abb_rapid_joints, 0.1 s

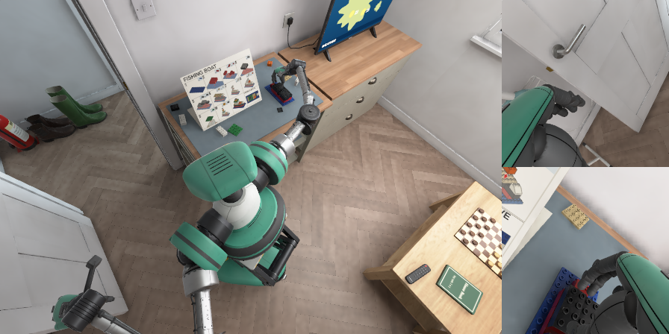R joints 93 103 -76 55 109 -61 -31, 354 -796 92, 0 -1 -100, 94 -35 0, 41, tips 15 19 124, 24 75 126, 6 75 125, -10 40 66, -21 39 60. L joints 95 145 -43 131 104 -83 33, 245 500 265, 0 1 -100, -77 -64 0, 96, tips 15 12 123, 21 -106 124, 4 -106 125, -13 -107 122, -28 -104 102. Torso joints 145. Base. Camera -94 210 1054, 23 -40 -88, -82 -57 4
T_ROB_R: MoveAbsJ [93.1,102.6,-75.7,55.0,108.6,-60.8,-31.3], vmax, fine, tool0;
T_ROB_R: g_MoveTo 41.2;
T_ROB_R: Set_thumb [15.3,18.6,124.5];
T_ROB_R: Set_index [23.5,74.9,125.6];
T_ROB_R: Set_middle [6.1,74.7,125.5];
T_ROB_R: Set_ring [-10.2,40.0,66.0];
T_ROB_R: Set_little [-21.0,39.3,59.6];
T_ROB_L: MoveAbsJ [95.0,145.0,-42.7,130.8,104.3,-83.1,33.3], vmax, fine, tool0;
T_ROB_L: g_MoveTo 96.0;
T_ROB_L: Set_thumb [15.1,12.0,123.1];
T_ROB_L: Set_index [21.1,-105.7,124.2];
T_ROB_L: Set_middle [4.0,-106.3,125.3];
T_ROB_L: Set_ring [-12.5,-106.8,121.6];
T_ROB_L: Set_little [-28.1,-104.4,102.2];
Set_torso [145.0];
Set_base [0.0,0.0,0.0];

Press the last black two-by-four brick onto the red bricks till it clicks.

T_ROB_R: g_MoveTo 31.3;
T_ROB_R: Set_thumb [15.3,20.6,124.5];
T_ROB_R: Set_index [23.5,71.9,125.6];
T_ROB_R: Set_middle [6.1,71.7,125.5];
T_ROB_R: Set_ring [-9.2,40.0,66.0];
T_ROB_R: Set_little [-21.0,38.3,59.6];
Set_base [-0.2,-0.2,0.0];
